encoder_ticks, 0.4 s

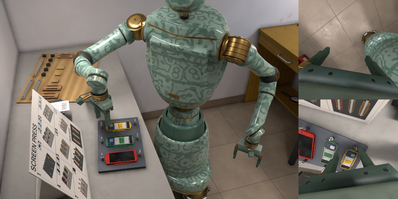R joints 72 36 -60 103 119 -133 126, 500 -181 891, 1 1 -100, -32 -95 -1, 60. L joints -41 27 6 98 43 -55 13, 84 406 528, 1 0 -100, 0 -100 0, 110. Torso joints 265. Base. Camera 1240 458 1744, -69 -38 -61, -48 88 0
2872,2462,1361,3225,3403,533,3479,60,1580,2355,2111,3160,2540,1423,2192,110,265,0,0,2048

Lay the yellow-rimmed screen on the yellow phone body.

2712,2679,1517,3407,3453,517,3083,60,1580,2355,2111,3160,2539,1423,2192,110,265,0,0,2048
